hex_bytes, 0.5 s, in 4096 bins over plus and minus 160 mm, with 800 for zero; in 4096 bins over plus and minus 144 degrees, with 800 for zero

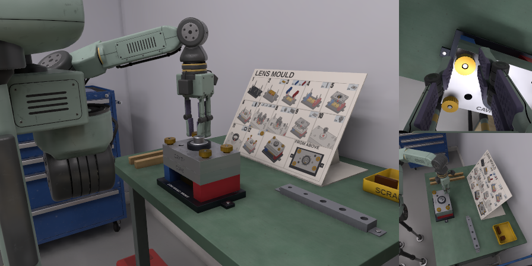R -15 205 848, 0 100 0, 77 0 -63, 34. Base. Camera 1188, -1 24 97, 100 4 0

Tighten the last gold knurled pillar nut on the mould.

8008008008017FF550CE7800800800
